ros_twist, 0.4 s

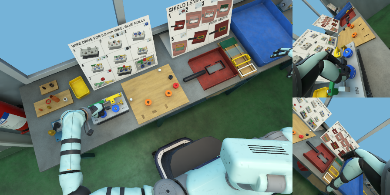R 321 -391 347, 0 0 -100, 100 0 0, 81, tips 13 -10 103, 18 89 104, 3 89 105. L 516 366 102, 0 0 -100, -49 87 0, 9, tips 17 -24 104, 14 -54 105, 6 -37 59. Base. Camera 243 240 966, 28 -13 -95, -42 -91 0

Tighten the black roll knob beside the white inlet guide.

right_twist: {linear: {x: 0.000, y: -0.001, z: -0.001}, angular: {x: 0.00, y: 0.00, z: 0.00}}
right_gripper: {position: 0.081}
right_thumb: {thumb_x: 0.000, thumb_y: 0.000, thumb_z: 0.000}
right_index: {index_x: 0.000, index_y: 0.000, index_z: 0.000}
right_middle: {middle_x: 0.000, middle_y: 0.000, middle_z: 0.000}
left_twist: {linear: {x: 0.005, y: -0.004, z: 0.003}, angular: {x: -0.02, y: -0.01, z: -0.94}}
left_gripper: {position: 0.000}
left_thumb: {thumb_x: 0.001, thumb_y: -0.023, thumb_z: -0.015}
left_index: {index_x: 0.005, index_y: 0.022, index_z: -0.018}
left_middle: {middle_x: 0.000, middle_y: 0.000, middle_z: -0.008}
cmd_vel: {linear: {x: 0.000, y: 0.000}, angular: {z: 0.000}}
